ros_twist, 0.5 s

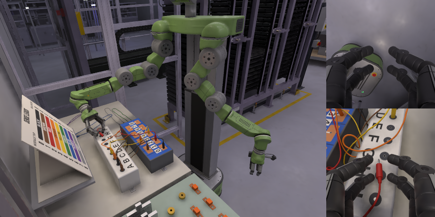R 619 -165 952, -6 77 -63, 100 7 0, 22, tips 19 -19 146, 18 19 147, -18 19 146, -18 -19 147. L 4 490 671, 0 1 -100, 89 46 0, 24, tips 18 20 146, 18 -20 147, -18 -20 147, -18 20 147. Base. Camera 917 777 1586, -56 -67 -49, -75 66 -6

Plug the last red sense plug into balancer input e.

right_twist: {linear: {x: -0.002, y: -0.013, z: 0.000}, angular: {x: 0.05, y: 0.00, z: 0.09}}
right_gripper: {position: 0.022}
right_thumb: {thumb_x: 0.000, thumb_y: 0.000, thumb_z: 0.000}
right_index: {index_x: 0.000, index_y: 0.000, index_z: 0.000}
right_middle: {middle_x: 0.000, middle_y: 0.000, middle_z: 0.000}
right_ring: {ring_x: 0.000, ring_y: 0.000, ring_z: 0.000}
left_twist: {linear: {x: 0.000, y: 0.000, z: 0.000}, angular: {x: 0.00, y: 0.00, z: 0.00}}
left_gripper: {position: 0.023}
left_thumb: {thumb_x: 0.000, thumb_y: 0.000, thumb_z: 0.000}
left_index: {index_x: 0.000, index_y: 0.000, index_z: 0.000}
left_middle: {middle_x: 0.000, middle_y: 0.000, middle_z: 0.000}
left_ring: {ring_x: 0.000, ring_y: 0.000, ring_z: 0.000}
cmd_vel: {linear: {x: 0.000, y: 0.000}, angular: {z: 0.000}}
